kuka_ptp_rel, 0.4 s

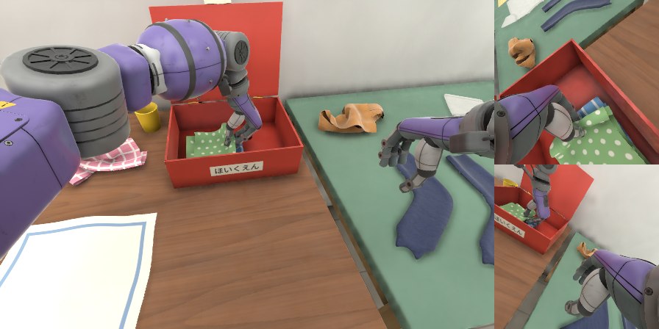R joints 145 71 -111 129 -115 61 -126, 488 -223 133, 0 0 -100, 98 18 0, 42, tips 15 18 124, 21 76 126, 4 75 125, -13 76 122. L joints 121 8 -101 39 104 -75 -47, 643 88 40, -12 45 -88, -23 85 47, 1, tips 14 -35 125, 22 -50 126, 4 -51 126, -13 -47 121. Torso joints 329. Base. Head 6 46. Camera 193 8 430, 69 7 -72, 10 -100 0

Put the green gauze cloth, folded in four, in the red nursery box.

R: GRIP(42.3)
L: PTP_REL {A1 0.05, A2 0.56, A3 0.59, A4 0.63, A5 0.33, A6 0.24, A7 -0.02}
L: GRIP(39.2)
L: SET_thumb({thumb_x -1.4, thumb_y 31.8, thumb_z 3.8})
L: SET_index({index_x 0.2, index_y -30.9, index_z 2.3})
L: SET_middle({middle_x -0.1, middle_y -24.0, middle_z 0.9})
L: SET_ring({ring_x 0.2, ring_y -24.1, ring_z -0.4})
